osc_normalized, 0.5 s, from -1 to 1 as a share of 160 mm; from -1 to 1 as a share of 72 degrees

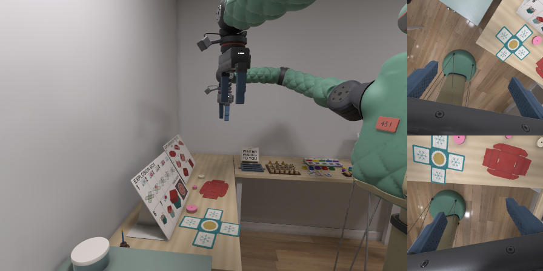R 506 -564 1337, 0 0 -100, -4 -100 0, 92. L 632 -110 1443, 0 0 -100, 0 -100 0, 110. Base. Camera 824 419 1457, -21 -96 -20, -98 21 0

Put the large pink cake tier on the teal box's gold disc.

[0.128, -0.213, -0.738, -0.001, 0.000, -0.063, -0.67, 0.006, -0.002, -0.001, 0.000, 0.000, 0.000, -1.00, 0.000, 0.000, 0.000]
